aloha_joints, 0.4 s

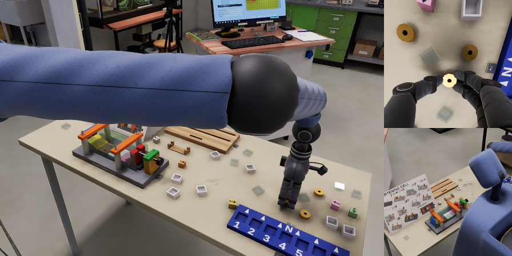R joints 99 72 -125 74 -66 9 -89, 669 -822 22, -1 0 -100, -100 -4 1, 19, tips 0 -21 176, 15 20 177, -15 21 178. Torso joints 783. Base. Camera -103 -864 727, 75 40 -53, 48 -88 2
[1.733, 1.250, -2.174, 1.291, -1.157, 0.164, -1.550, 0.13, 0.000, -0.021, 0.176, 0.015, 0.020, 0.177, -0.015, 0.021, 0.178, 0.783, 0.000, 0.000, 0.000]

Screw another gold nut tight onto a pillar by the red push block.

[1.746, 1.254, -2.172, 1.297, -1.177, 0.159, -1.555, 0.03, 0.000, -0.010, 0.172, 0.015, 0.012, 0.175, -0.015, 0.012, 0.175, 0.782, 0.000, 0.000, 0.000]
